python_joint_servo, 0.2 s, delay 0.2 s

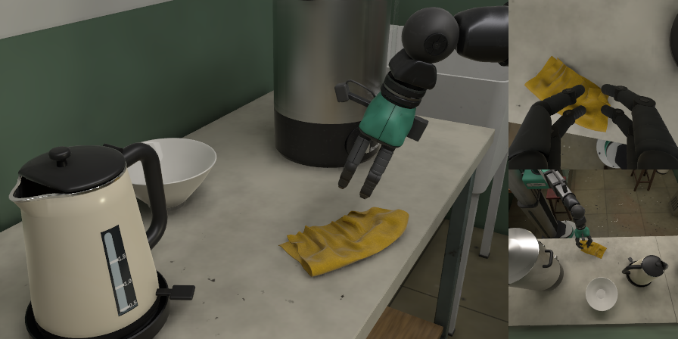R joints 59 82 82 -7 -71 110, 394 -636 83, 7 -33 -94, -98 -21 0, 23, tips 18 -20 146, 18 20 146, -18 20 147, -18 -20 147. Torso joints 784. Camera 1111 -345 479, -74 -51 -44, -55 83 -3
arm.servo_j([1.037, 0.082, 0.082, -0.117, -1.244, 1.916])
arm.gripper.move(0.023)
arm.move_thumb(0.018, -0.020, 0.146)
arm.move_index(0.018, 0.020, 0.146)
arm.move_middle(-0.018, 0.020, 0.147)
arm.move_ring(-0.018, -0.020, 0.147)
torso.move(0.784)

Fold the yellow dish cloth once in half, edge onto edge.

arm.servo_j([1.057, 0.075, 0.075, -0.014, -1.177, 1.603])
arm.gripper.move(0.024)
arm.move_middle(-0.018, 0.019, 0.147)
arm.move_ring(-0.018, -0.020, 0.146)
torso.move(0.783)
